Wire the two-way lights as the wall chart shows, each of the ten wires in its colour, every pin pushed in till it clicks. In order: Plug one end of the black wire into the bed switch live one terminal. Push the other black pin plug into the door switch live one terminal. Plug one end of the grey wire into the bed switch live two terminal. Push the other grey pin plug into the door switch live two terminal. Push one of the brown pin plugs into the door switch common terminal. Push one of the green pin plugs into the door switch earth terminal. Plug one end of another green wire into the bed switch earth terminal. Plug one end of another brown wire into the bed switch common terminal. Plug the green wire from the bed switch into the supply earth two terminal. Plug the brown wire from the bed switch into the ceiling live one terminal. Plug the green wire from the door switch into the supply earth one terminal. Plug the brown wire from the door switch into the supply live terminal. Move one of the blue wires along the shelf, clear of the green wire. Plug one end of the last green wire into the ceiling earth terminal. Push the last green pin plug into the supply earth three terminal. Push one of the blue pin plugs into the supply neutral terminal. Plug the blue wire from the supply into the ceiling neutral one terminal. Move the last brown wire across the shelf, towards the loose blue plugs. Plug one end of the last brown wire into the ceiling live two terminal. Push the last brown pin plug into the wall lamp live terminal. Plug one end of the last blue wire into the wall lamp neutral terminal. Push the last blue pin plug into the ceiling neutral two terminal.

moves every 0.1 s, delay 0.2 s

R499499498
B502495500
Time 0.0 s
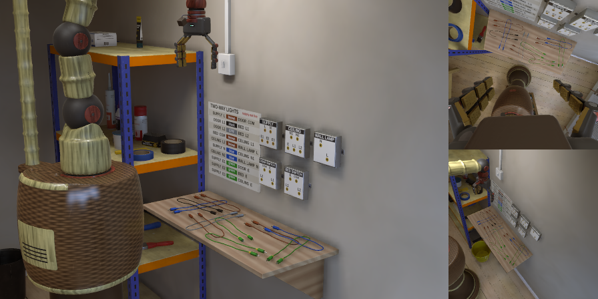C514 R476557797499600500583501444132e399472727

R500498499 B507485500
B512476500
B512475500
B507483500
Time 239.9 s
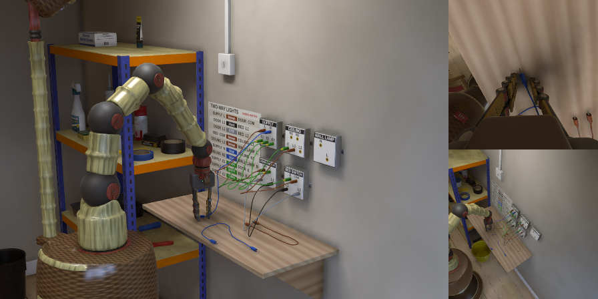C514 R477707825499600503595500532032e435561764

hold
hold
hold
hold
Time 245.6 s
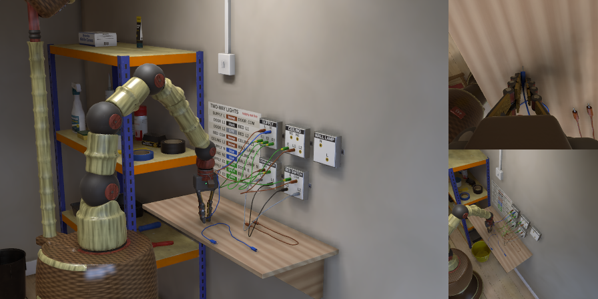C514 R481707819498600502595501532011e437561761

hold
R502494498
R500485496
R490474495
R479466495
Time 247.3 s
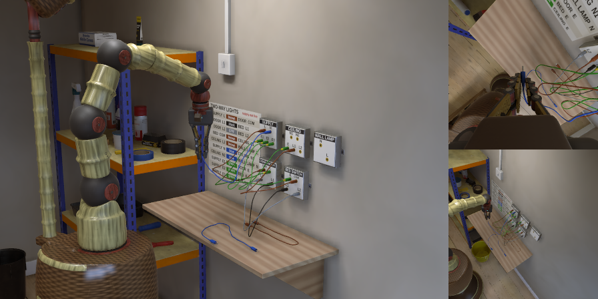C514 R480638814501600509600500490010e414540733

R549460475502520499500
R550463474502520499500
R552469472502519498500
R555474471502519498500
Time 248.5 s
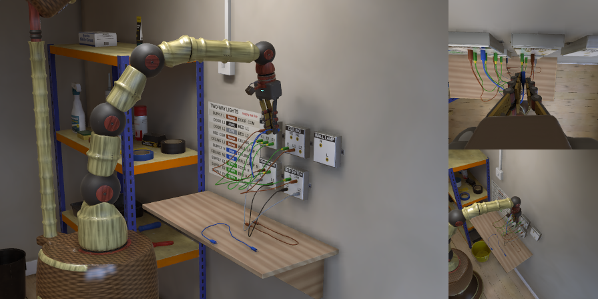C514 R546611785514598512562501422010e439543734

R503507504
R499500501
R498498499500500499500
hold
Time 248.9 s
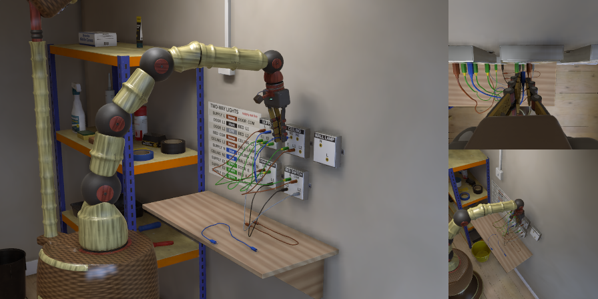C514 R552618787515598512561501420010e445546736

hold
hold
hold
hold
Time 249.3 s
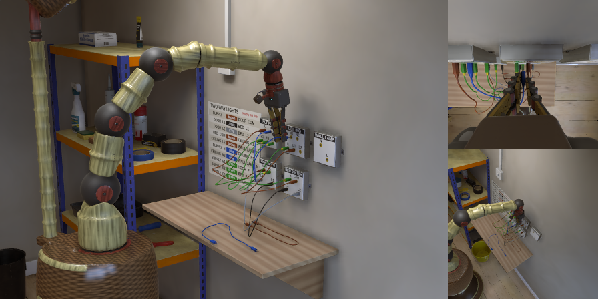C514 R552618787515598512560500420010e445546736

hold
R499498502500501500500
R501497504500502500500
R502498504
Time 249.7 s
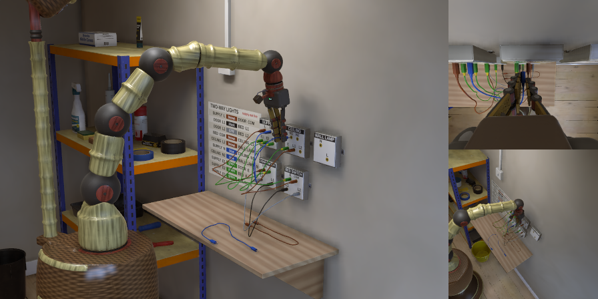C514 R552618787515598512560500420010e445546736

R502498503
R502499502
R501499501
hold
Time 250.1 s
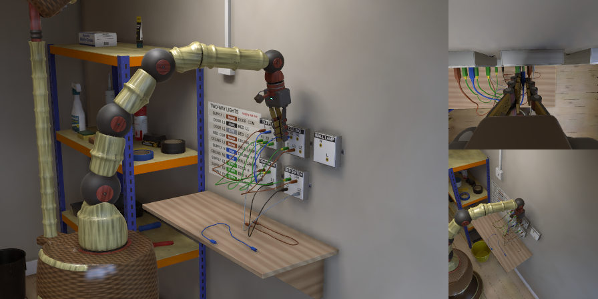C514 R554618789515598511559500419010e447547737

R499501500
R499502501
R499503501
R500505501
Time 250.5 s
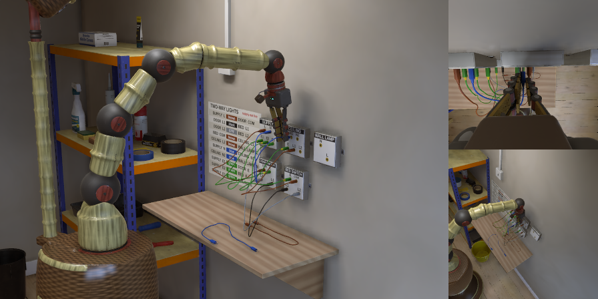C514 R554618789515598512559500419010e447547738

R500506501
R500503501
R501498501
R502496501
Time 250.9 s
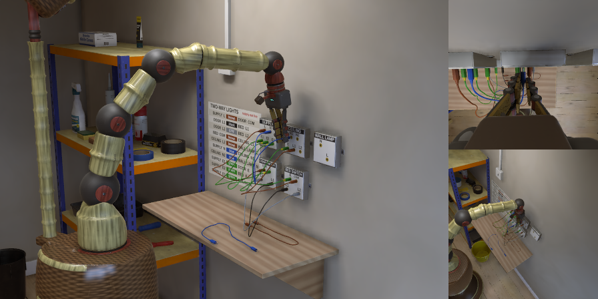C514 R554619789515598512559500419010e448548738

R503496502
R504496503
R504496503
R505496504
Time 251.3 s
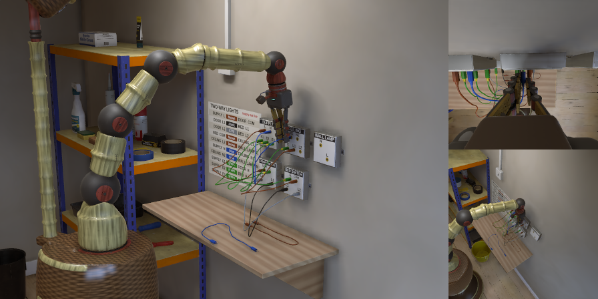C514 R555619790514598511559500419010e449548739

R507497505
R508497506
R509497506
R507497505
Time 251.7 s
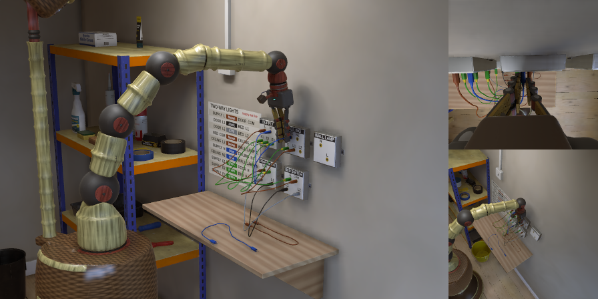C514 R556619790514599510559500419010e451550740

R505497504
R502497502
R499498500
R498498499
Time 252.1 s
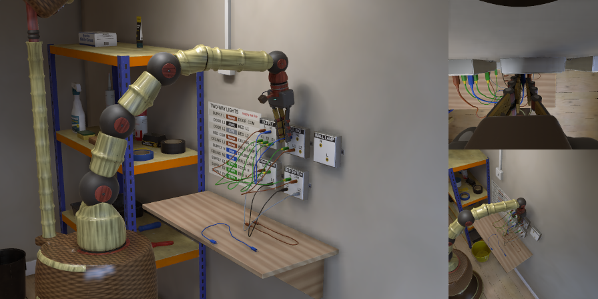C514 R556619791514599510559500419010e452550740

hold
hold
R498498500500500499511
hold
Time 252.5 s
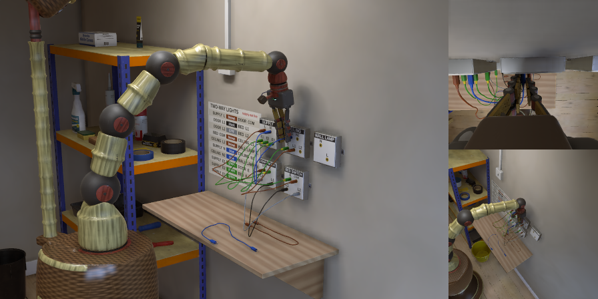C514 R556619791515598511559500419010e450549739

hold
hold
hold
hold
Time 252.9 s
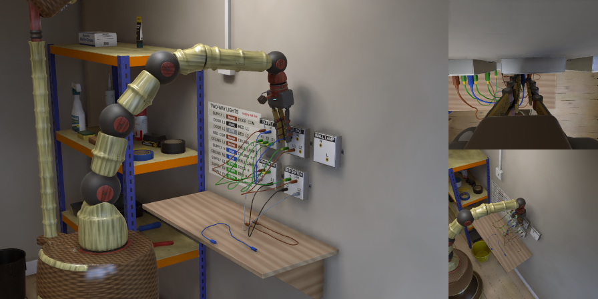C514 R556619791515598511559500419018e450549739

R496495497
R492491494
R484485490500496500500
R476479484500488501500
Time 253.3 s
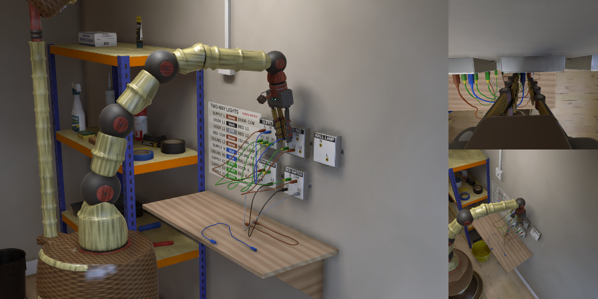C514 R556618790515598511559500419021e449549739

R476477476499480501503
R483482468498473502500
R496491461497469502500
R510499455497468502500
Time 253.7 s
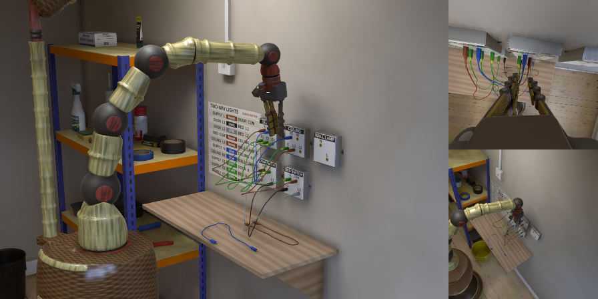C514 R547610782512598514575500434021e442544734

R517507453497468502500
R517514454497468501500
R514523458497467500500
R512530462496467500500
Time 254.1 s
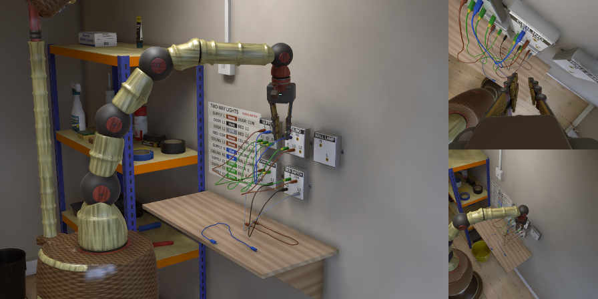C514 R552612763503599514597501475024e446545729

R511534465496468499500
R512536466497468499500
R511537466497468499500
R511539468497468498500
